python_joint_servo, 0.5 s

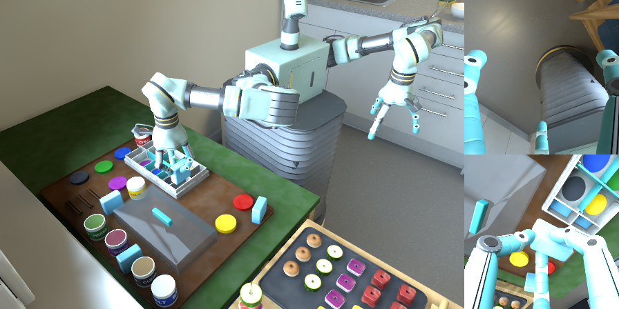R joints 112 24 68 109 28 118 -97, 158 -598 917, 1 -1 -100, -17 98 -1, 24, tips 0 -18 146, 18 10 146, -18 11 146. L joints 115 11 -89 88 -105 119 -51, 452 -11 946, 0 0 -100, 0 -100 0, 142, tips 0 82 147, 71 -41 147, -71 -41 147. Torso joints 160. Base. Camera 821 -921 1547, -60 48 -63, 64 77 -2
right.servo_j([1.959, 0.411, 1.180, 1.898, 0.487, 2.051, -1.690])
right.gripper.move(0.024)
right.move_thumb(0.000, -0.018, 0.146)
right.move_index(0.018, 0.010, 0.146)
right.move_middle(-0.018, 0.011, 0.146)
left.servo_j([2.012, 0.187, -1.551, 1.539, -1.841, 2.072, -0.890])
left.gripper.move(0.142)
left.move_thumb(0.000, 0.082, 0.147)
left.move_index(0.071, -0.041, 0.147)
left.move_middle(-0.071, -0.041, 0.147)
torso.move(0.160)
base.move(0.000, 0.000, 0.000)

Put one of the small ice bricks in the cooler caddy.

right.servo_j([1.903, 0.458, 1.215, 2.029, 0.574, 1.976, -1.790])
right.gripper.move(0.009)
right.move_thumb(0.000, -0.010, 0.143)
right.move_index(0.005, 0.005, 0.140)
right.move_middle(-0.005, 0.005, 0.141)
left.servo_j([2.011, 0.187, -1.551, 1.540, -1.842, 2.070, -0.890])
